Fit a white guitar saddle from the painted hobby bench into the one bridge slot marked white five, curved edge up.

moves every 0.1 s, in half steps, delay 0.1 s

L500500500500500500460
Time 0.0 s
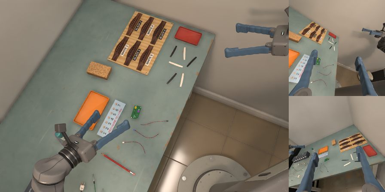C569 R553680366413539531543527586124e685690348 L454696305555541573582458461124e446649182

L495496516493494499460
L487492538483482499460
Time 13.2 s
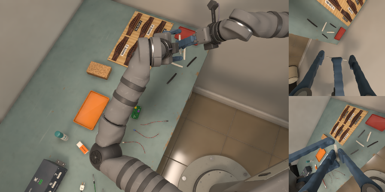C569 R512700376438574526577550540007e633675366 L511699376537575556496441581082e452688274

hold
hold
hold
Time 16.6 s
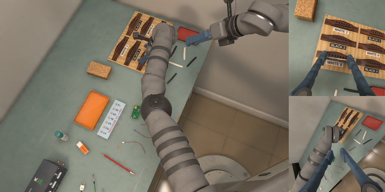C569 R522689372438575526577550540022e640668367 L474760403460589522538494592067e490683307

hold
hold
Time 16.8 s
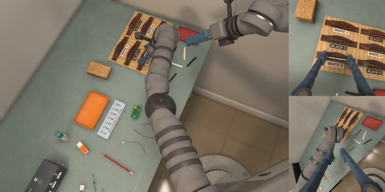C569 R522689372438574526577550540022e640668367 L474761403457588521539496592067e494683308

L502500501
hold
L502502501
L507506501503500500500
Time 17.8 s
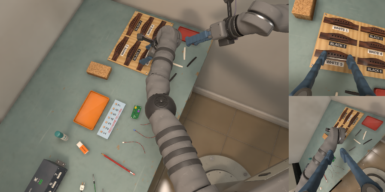C569 R522689372438574526577550540022e640668367 L476762403457587523540495592067e494685308

hold
L494504501
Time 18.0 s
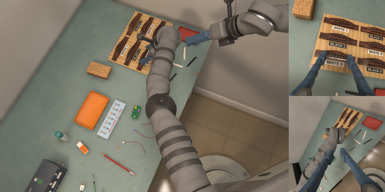C569 R522689372438574526577550540022e640668367 L476763404457588523540495592067e494685308

hold
L495502496
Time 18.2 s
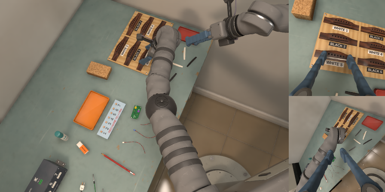C569 R522689372438574526577550540022e640668367 L475763404458588523539495592067e494685308

L496502492499500502500
L496502492496502502500
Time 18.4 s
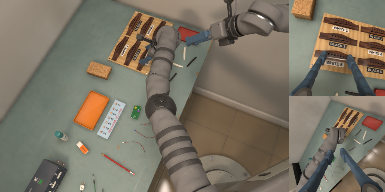C569 R522689372438574526577550540022e640668367 L475763404458588523539495592067e494685308

L498504493495502503500
L498504493493500502500
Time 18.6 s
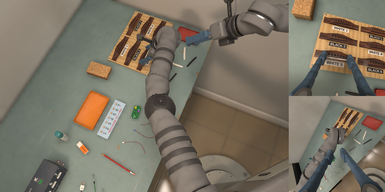C569 R522689372438574526577550540022e640668367 L475763403457587523540495592067e493685308

L497504495
R500500500 L497504495494498501500
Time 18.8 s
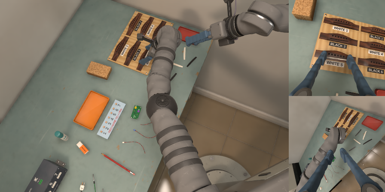C569 R522689372438574526577550540022e640668367 L475763403457587522539497592067e495685309

L497504495496496502500
L497504497496498502500
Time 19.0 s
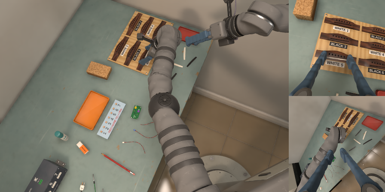C569 R522689372438574526577550540022e640668367 L475763403456588520539498592067e496685309

L498506499496500502500
hold
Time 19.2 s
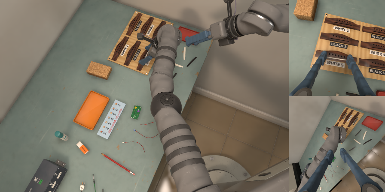C569 R522689372438574526577550540022e640668367 L475763403456588519538499592067e498685310

hold
L498504499
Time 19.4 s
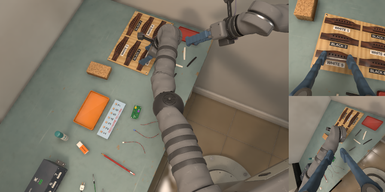C569 R522689372438574526577550540022e640668367 L475763403455588519539500592067e500685310

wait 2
L498504499500500500510
L498504499500500500509
hold
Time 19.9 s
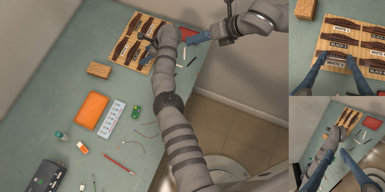C569 R522689372438574526577550540022e640668367 L475763403455588519539500592067e500685310

hold
L500502500
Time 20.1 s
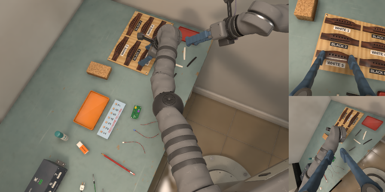C569 R522689372438574526577550540022e640668367 L475763403455588519539500592077e500685310

L497494503
L493488505500500500464
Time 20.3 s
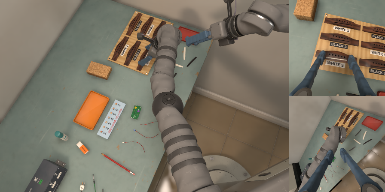C569 R522689372438574526577550540022e640668367 L475763403456588519539500592076e499685310

L493486505
hold
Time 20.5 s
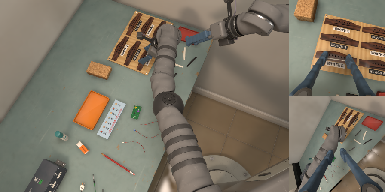C569 R522689372438574526577550540022e640668367 L474763403456588519539500592047e500685310

hold
hold
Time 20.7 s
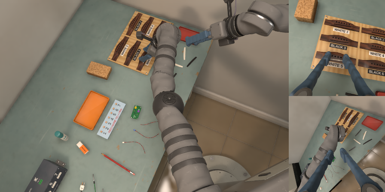C569 R522689372438574526577550540022e640668367 L474762404456588519539500592040e500685310

L500504500
L500508500
L499512502
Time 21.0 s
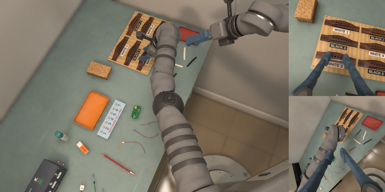C569 R522689372438574526577550540022e640668367 L474762404456588519539500592040e500685310

L497514500
hold
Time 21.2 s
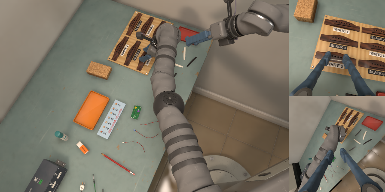C569 R522689372438574526577550540022e640668367 L474763404456588519539500592040e501685310

hold
hold
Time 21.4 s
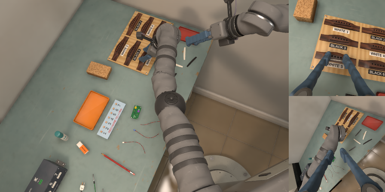C569 R522689372438574526577550540022e640668367 L474763404455587519539500592040e501685311

L500494500
L500476500500500500540
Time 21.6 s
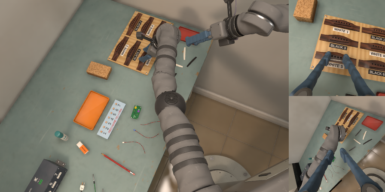C569 R522689372438574526577550540022e640668367 L474763404455588519539500592040e501685311

L501452496
L504432488
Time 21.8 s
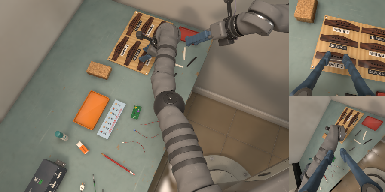C569 R522689372438574526577550540022e640668367 L474761404455588519539500592040e501685310

L507418472
L511412458500500500500
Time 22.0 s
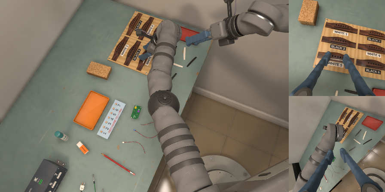C569 R522689372438574526577550540022e640668367 L474755403455587519539500592049e496681310

L512418453
L510434459
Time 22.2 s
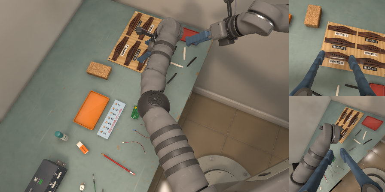C569 R522689372438574526577550540022e640668367 L475748400455587520539499592080e489676308

L506460474
hold
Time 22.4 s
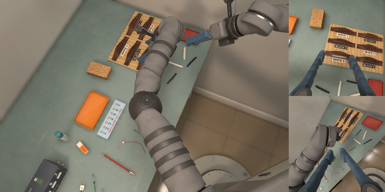C569 R522689372438574526577550540022e640668367 L476743397455587520539499592080e483671305

hold
hold
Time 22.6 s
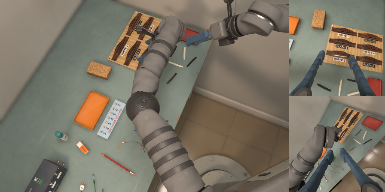C569 R522689372438574526577550540022e640668367 L476742396455587520539499592080e481669304

hold
hold
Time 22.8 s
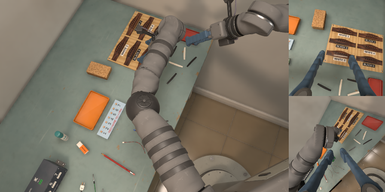C569 R522689372438574526577550540022e640668367 L476742395455587519539500592080e481669304

hold
hold
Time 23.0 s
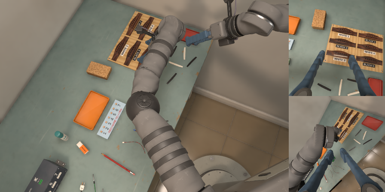C569 R522689372438574526577550540022e640668367 L476742395455587519539500592080e481669305

hold
hold
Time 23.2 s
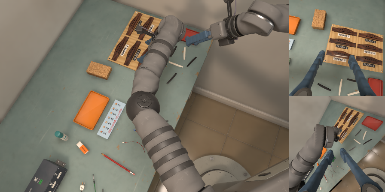C569 R522689372438574526577550540022e640668367 L476742395455587519539500592080e481669305

hold
hold
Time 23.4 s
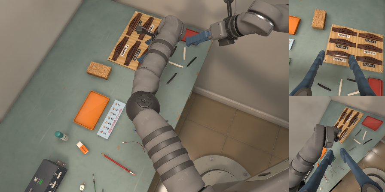C569 R522689372438574526577550540022e640668367 L476742395455587519539500592080e481669305

done
